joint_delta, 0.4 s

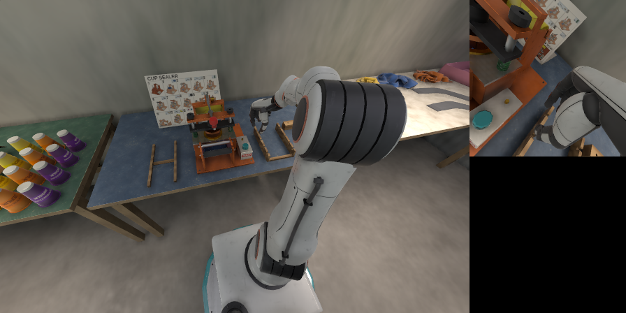R joints 26 8 109 27 46 -77, 612 -148 123, 1 2 -100, 97 24 1, 26, tips 21 34 177, 22 100 178, 9 62 105, -14 57 94, -30 55 84. Torso joints 336. Base. Head -15 50. Camera 15 136 658, 62 -17 -77, -26 -97 0

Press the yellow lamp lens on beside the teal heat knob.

R524656315483536487500t500500500i500500499m500500500r500500500l500500500 B500500500 E500500
